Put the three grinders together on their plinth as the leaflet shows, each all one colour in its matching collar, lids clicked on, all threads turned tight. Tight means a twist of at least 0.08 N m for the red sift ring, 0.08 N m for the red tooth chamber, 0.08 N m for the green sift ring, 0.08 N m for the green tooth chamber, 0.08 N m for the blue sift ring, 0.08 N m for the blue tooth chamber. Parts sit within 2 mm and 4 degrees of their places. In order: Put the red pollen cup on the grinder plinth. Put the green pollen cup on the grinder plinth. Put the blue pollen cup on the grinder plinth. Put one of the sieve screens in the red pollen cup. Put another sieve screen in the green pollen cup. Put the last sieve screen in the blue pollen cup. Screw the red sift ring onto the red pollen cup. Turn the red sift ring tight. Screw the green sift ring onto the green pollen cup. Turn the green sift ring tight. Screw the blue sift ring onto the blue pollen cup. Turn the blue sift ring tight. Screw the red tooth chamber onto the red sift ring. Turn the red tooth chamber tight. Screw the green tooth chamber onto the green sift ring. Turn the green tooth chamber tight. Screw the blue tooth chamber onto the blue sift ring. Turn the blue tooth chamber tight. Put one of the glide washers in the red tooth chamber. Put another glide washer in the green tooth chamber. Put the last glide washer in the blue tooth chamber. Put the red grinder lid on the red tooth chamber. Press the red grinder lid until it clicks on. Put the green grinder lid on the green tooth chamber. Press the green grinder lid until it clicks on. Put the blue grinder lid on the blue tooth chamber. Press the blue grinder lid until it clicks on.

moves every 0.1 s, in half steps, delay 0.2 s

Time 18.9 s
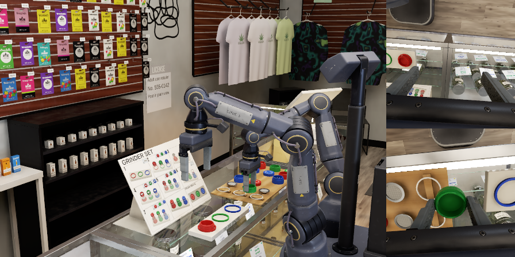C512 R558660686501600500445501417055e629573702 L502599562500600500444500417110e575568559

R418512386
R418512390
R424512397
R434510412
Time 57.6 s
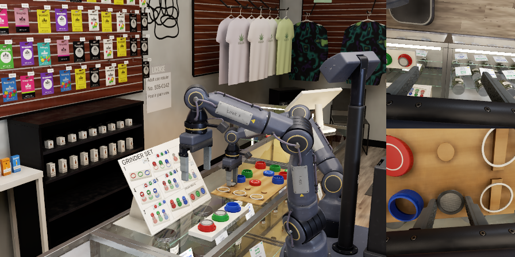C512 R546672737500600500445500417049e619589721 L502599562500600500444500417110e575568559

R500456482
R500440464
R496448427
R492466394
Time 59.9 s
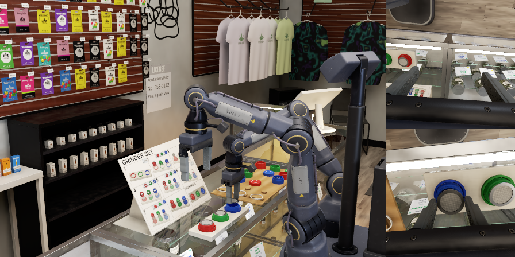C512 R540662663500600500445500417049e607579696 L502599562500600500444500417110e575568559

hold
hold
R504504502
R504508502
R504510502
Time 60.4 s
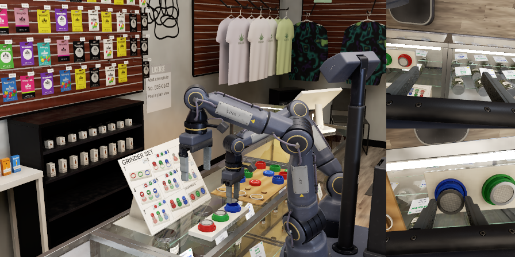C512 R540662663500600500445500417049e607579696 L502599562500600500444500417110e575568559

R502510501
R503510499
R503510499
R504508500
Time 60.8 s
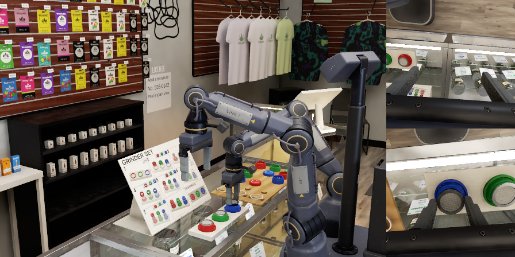C512 R540664663500600500445500417049e606580696 L502599562500600500444500417110e575568559

R504506502
hold
hold
R502500501500500500519
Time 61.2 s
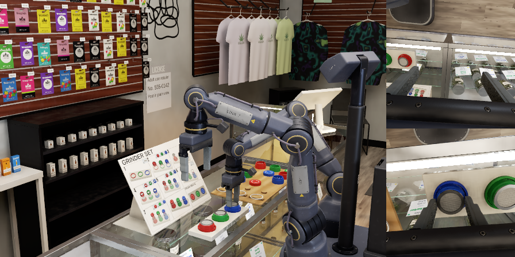C512 R540666663500600500445500417049e606580696 L502599562500600500444500417110e575568559

hold
hold
hold
hold
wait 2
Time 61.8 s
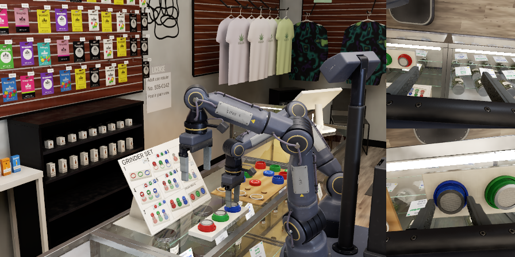C512 R540666663500600500445500417063e605580696 L502599562500600500444500417110e575568559

hold
R504488500
R504478500
R504470502
R506468505
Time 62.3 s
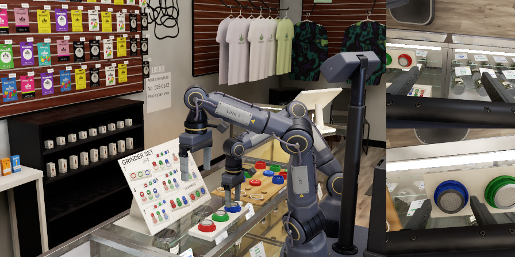C512 R540665663500600500445500417068e606580696 L502599562500600500444500417110e575568559

R518476522500502500500
R535488546500504500500
R558498578500508500500
R575500600500510500500
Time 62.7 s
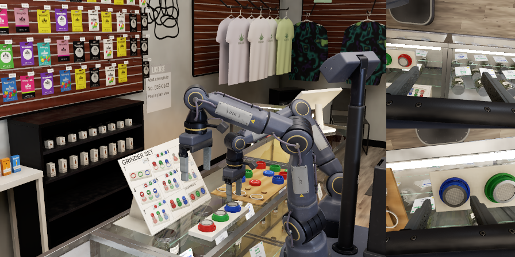C512 R542660666500600500444500417068e609578697 L502599562500600500444500417110e575568559

R586500614500510500500
R584498613500510500500
R586498619500512500500
R587500617500512500500
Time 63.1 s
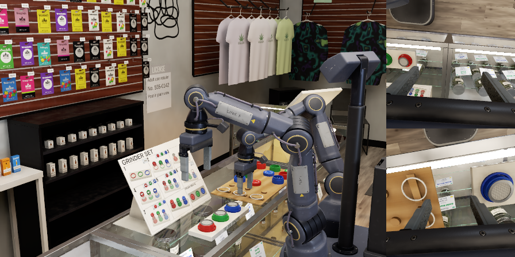C512 R557660686500600500439500421068e626574702 L502599562500600500444500417110e575568559

R587500617500512500500
R587498617501512498500
R584498613501510498500
R585500616501510498500
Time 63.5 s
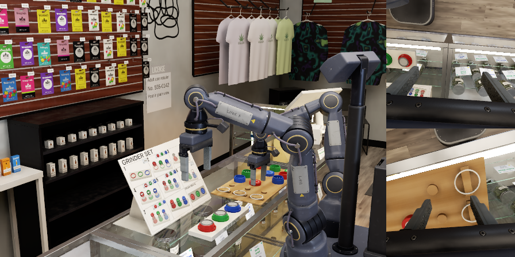C512 R574660711499600499432499427068e645571703 L502599562500600500444500417110e575568559

R585502616502512501500
R587504617502512501500
R586508614500512500500
R584514613501510498500
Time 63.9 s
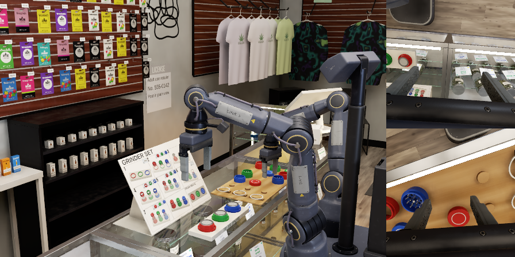C512 R591660734499600500426499432068e654570700 L502599562500600500444500417110e575568559

R579516606501510498500
R571516595503510499500e500514531
R549512567
R531506537502504501500
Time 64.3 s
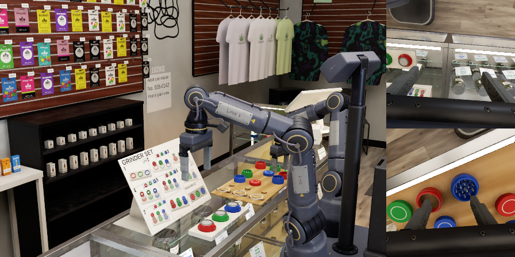C512 R608663757500600499422499438068e655571703 L502599562500600500444500417110e575568559

R512500512
hold
hold
hold
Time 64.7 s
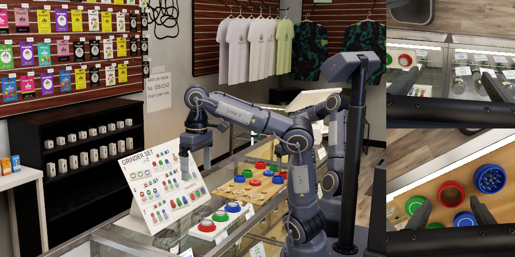C512 R613665765499600500420500440068e655573707 L502599562500600500444500417110e575568559

hold
R499498497
R498498495
hold
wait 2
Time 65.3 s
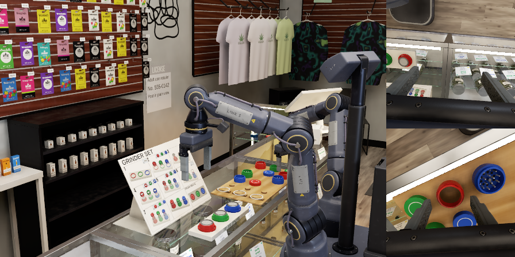C512 R613665764500600500420500440068e655573707 L502599562500600500444500417110e575568559

R504510500
R504520500
R505530498
R503532499
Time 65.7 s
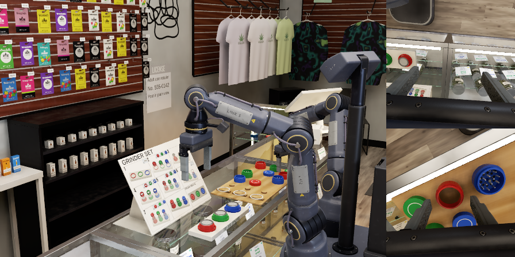C512 R613666764500600500420500440068e655573707 L502599562500600500444500417110e575568559

R503530499
R501520498
R501510498
R501502498500500500500
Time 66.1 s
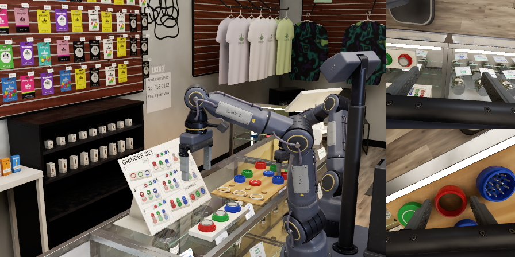C512 R613672764500600500420500440068e654574709 L502599562500600500444500417110e575568559

hold
hold
R501498498500500500460
R501498498500500500460
R503500499500500500460
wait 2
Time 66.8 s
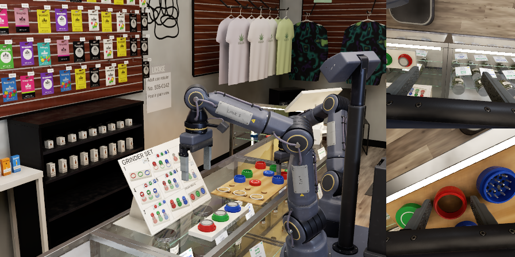C512 R613673764500600500420500440068e654575710 L502599562500600500444500417110e575568559

R501498498500500500460
R501498498500500500490
R501498498500500500490
R503492499500500500490
R503482499
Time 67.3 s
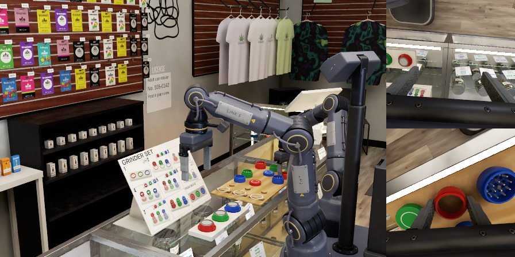C512 R613673764500600500420500440055e654575710 L502599562500600500444500417110e575568559

R501462498
R501438498
R493432488500488500500
R478446467500470500500
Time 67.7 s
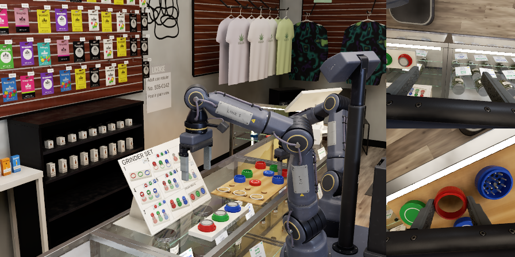C512 R613668764500600500420500440055e654574708 L502599562500600500444500417110e575568559

R460468438500444500500
R440486410500420500500
R426496392500404500500
R419500384500396500500
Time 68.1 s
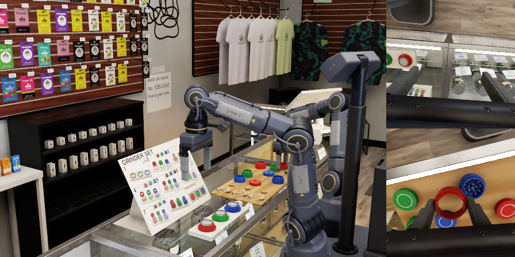C512 R607658756500600500440500420055e657571703 L502599562500600500444500417110e575568559

R420500382500394500500
R418498381499392502500
R420498382499394502500
R420498382498394499500
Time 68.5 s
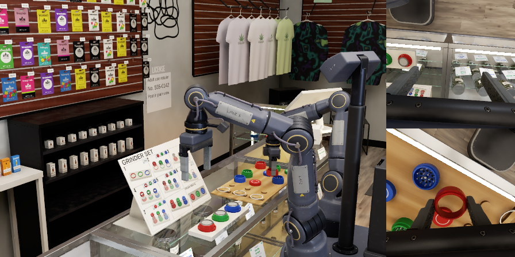C512 R590659732500600501509501400055e656570700 L502599562500600500444500417110e575568559

R418500381500392500500
R419500384499394502500
R421498385499396502500e425522534
R419498384500394500500
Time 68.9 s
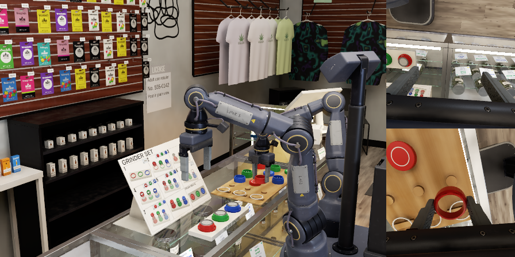C512 R573659708500600501576500435055e648571704 L502599562500600500444500417110e575568559

R421498385500394500500
R421498385497394501500
R420498382497394501500
R421500385499396502500
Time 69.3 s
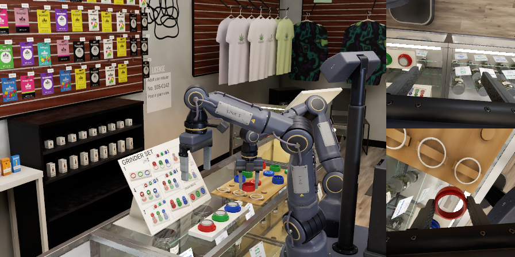C512 R556658684501600500600499506055e630577710 L502599562500600500444500417110e575568559

R420500382501394503500
R421498385499396502500
R421498385500396500500
R422498388499396502500
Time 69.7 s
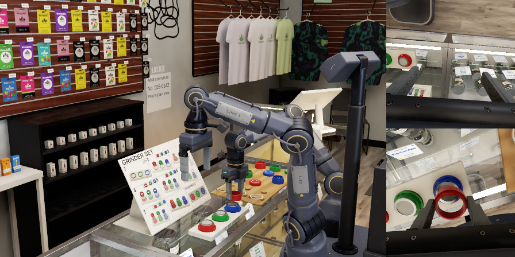C512 R539658660500600500568500573055e605586707 L502599562500600500444500417110e575568559

R419500384499392502500
R422504388499394502500
R428508397499404502500
R445510421501426503500
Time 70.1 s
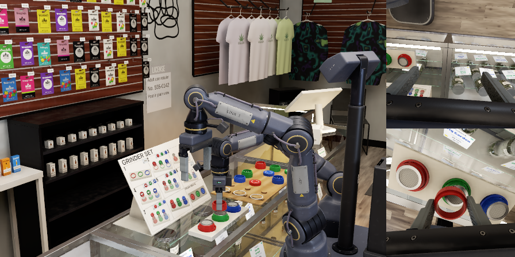C512 R522659636501600500500500600055e583598691 L502599562500600500444500417110e575568559

R466508452501452503500
R484504479499476502500
R496500496
hold
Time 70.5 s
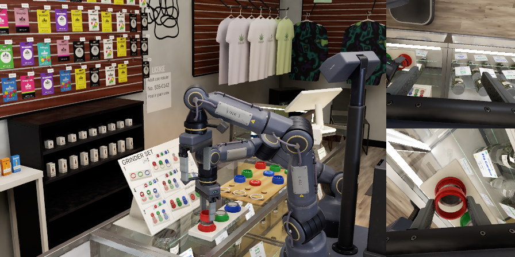C512 R512661621500600501455500589055e573608671 L502599562500600500444500417110e575568559

hold
hold
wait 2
R504496504
R506496505
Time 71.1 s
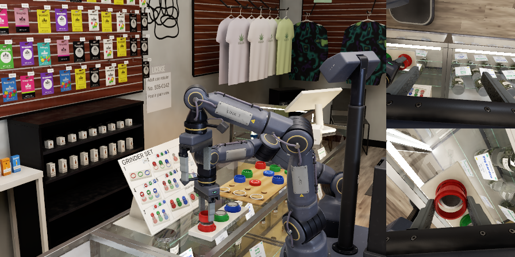C512 R512661621500600500454500589055e572608670 L502599562500600500444500417110e575568559

hold
hold
hold
R503506499
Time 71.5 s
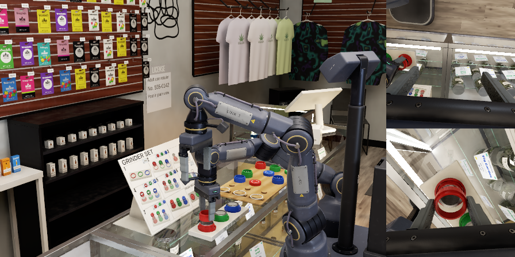C512 R512661622500600500454500589055e573608671 L502599562500600500444500417110e575568559

R503512499
R502514501
R502512501
R504512502
R504514502e495512506
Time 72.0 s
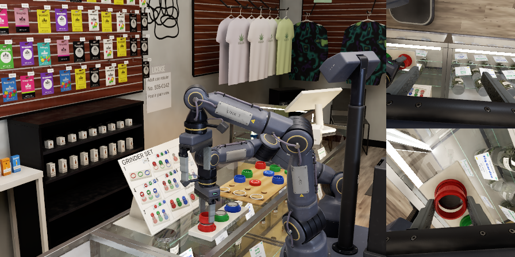C512 R512663621500600500454500589055e572609671 L502599562500600500444500417110e575568559

R504512502
R503508499
hold
hold
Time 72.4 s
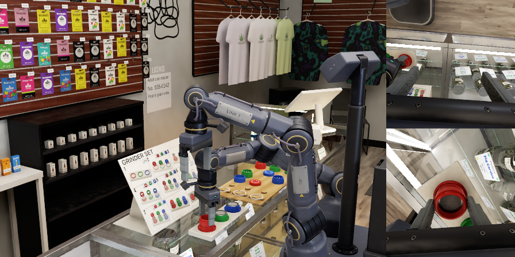C512 R512665621500600500454500589055e572610673 L502599562500600500444500417110e575568559

R503504499500526500500
R503504499500554500500
R504504500500586500500
R504504500499606502500
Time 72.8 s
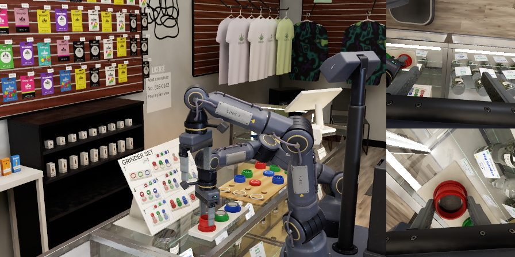C512 R512665621500600500464500593055e572610672 L502599562500600500444500417110e575568559

R504504500500618500500
R504504502500620500500e504494493
R504504502500620500500
R504504502500622500500
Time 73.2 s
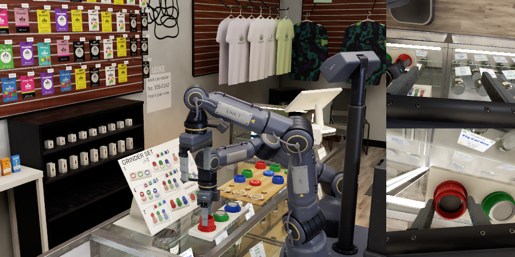C512 R512665621500600500536500593055e573607671 L502599562500600500444500417110e575568559

R504504502500620500500
R504504500500620500500
R504504500500622500500
R504504500500622500500e504492491
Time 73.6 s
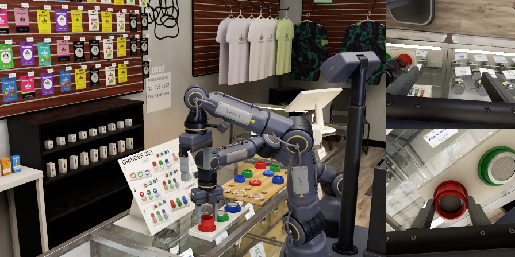C512 R512666621500600500594500535055e574605669 L502599562500600500444500417110e575568559

R504504502500620500500
R504504502500622500500
R504504500500622500500
R506504501500620500500
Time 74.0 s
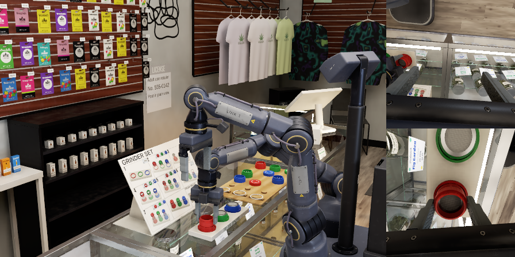C512 R512666621500600500588500452055e576602667 L502599562500600500444500417110e575568559

R506504501500622500500
R506504501500620500500
R504504500501618498500e504496487
R504504500501622498500
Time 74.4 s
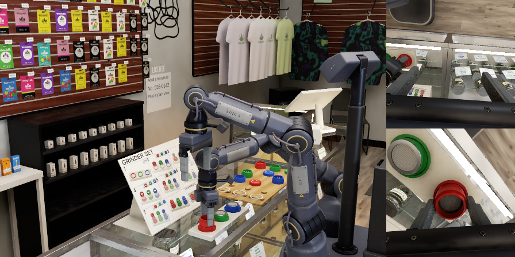C512 R512666621499600500522500402055e578599664 L502599562500600500444500417110e575568559

R504504500500620500500
R504504500500618500500
R504504500500620500500
R504504500500622500500
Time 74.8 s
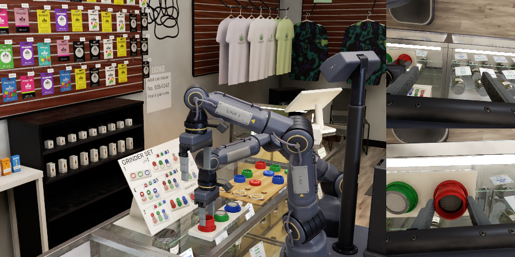C512 R512666621500600500442500419055e579597661 L502599562500600500444500417110e575568559

R504504500500620500500
R504504500500620500500
R504504500500622500500
R504504500500620500500e506498483
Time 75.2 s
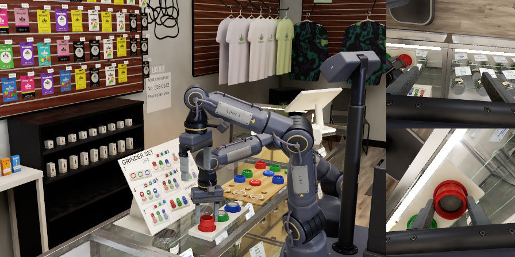C512 R512666621500600500400500490055e581595657 L502599562500600500444500417110e575568559

R504504500500620500500
R504504500500616500500
R504504500500588500500
R504506500500562500500e515498452
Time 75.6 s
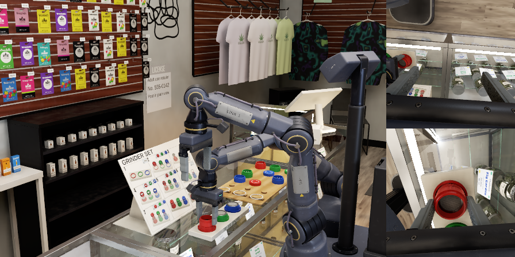C512 R512666621500600500420500560055e583594653 L502599562500600500444500417110e575568559

R504506500500546500500e525504419
R504504500500530500500e522508428
hold
hold
